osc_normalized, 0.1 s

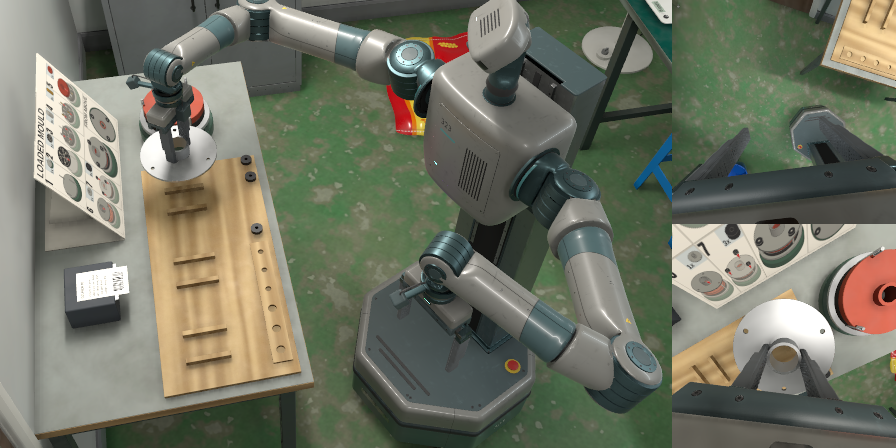R 553 -527 157, 0 0 -100, -88 -48 0, 55. L 470 282 293, 0 0 -100, 0 -100 0, 128. Base. Camera 1098 757 1608, -39 -47 -79, -80 60 3

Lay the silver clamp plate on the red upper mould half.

[-0.064, -0.137, 0.002, 0.000, 0.000, -0.114, 0.31, -0.001, -0.003, 0.001, 0.000, 0.000, 0.000, -1.00, 0.000, 0.000, 0.000]
